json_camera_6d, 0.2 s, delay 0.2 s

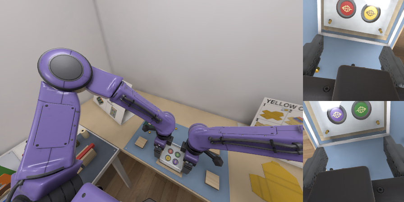R 175 286 490, 1 78 63, 47 -56 68, 94. L 53 244 540, -1 76 65, -47 57 -67, 94. Base. Camera 591, 0 -77 -64
{"right": {"position": [0.175, 0.286, 0.490], "rotation": [-0.883, -0.288, 0.370, 0.469, -0.561, 0.682], "gripper": 0.094}, "left": {"position": [0.053, 0.244, 0.540], "rotation": [0.883, 0.309, -0.354, -0.469, 0.571, -0.674], "gripper": 0.094}, "base": [0.000, 0.000, 0.000]}

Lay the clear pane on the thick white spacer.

{"right": {"position": [0.172, 0.296, 0.502], "rotation": [-0.884, -0.299, 0.359, 0.467, -0.567, 0.679], "gripper": 0.094}, "left": {"position": [0.056, 0.256, 0.549], "rotation": [0.884, 0.299, -0.360, -0.468, 0.568, -0.677], "gripper": 0.094}, "base": [0.000, 0.000, 0.000]}
